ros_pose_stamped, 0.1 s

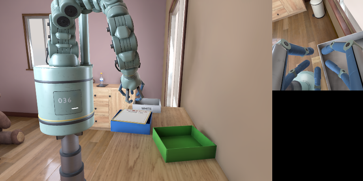R 214 315 57, -62 38 -68, 71 -8 -70, 34, tips 0 -23 191, 23 -7 191, 14 19 191, -14 19 191, -22 -7 192. Camera 957 -36 260, -88 43 -20, 44 90 2
pose: {position: {x: 0.2138, y: 0.3148, z: 0.0567}, orientation: {x: -0.721, y: -0.567, z: 0.139, w: 0.374}}
gripper: {position: 0.0345}
thumb: {thumb_x: 0.0000, thumb_y: -0.0233, thumb_z: 0.1914}
index: {index_x: 0.0228, index_y: -0.0074, index_z: 0.1910}
middle: {middle_x: 0.0139, middle_y: 0.0192, middle_z: 0.1913}
ring: {ring_x: -0.0137, ring_y: 0.0189, ring_z: 0.1914}
little: {little_x: -0.0225, little_y: -0.0073, little_z: 0.1915}

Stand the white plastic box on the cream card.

pose: {position: {x: 0.2123, y: 0.3165, z: 0.0416}, orientation: {x: -0.722, y: -0.567, z: 0.138, w: 0.373}}
gripper: {position: 0.0346}
thumb: {thumb_x: 0.0000, thumb_y: -0.0235, thumb_z: 0.1908}
index: {index_x: 0.0230, index_y: -0.0072, index_z: 0.1910}
middle: {middle_x: 0.0139, middle_y: 0.0193, middle_z: 0.1912}
ring: {ring_x: -0.0136, ring_y: 0.0190, ring_z: 0.1914}
little: {little_x: -0.0223, little_y: -0.0073, little_z: 0.1909}
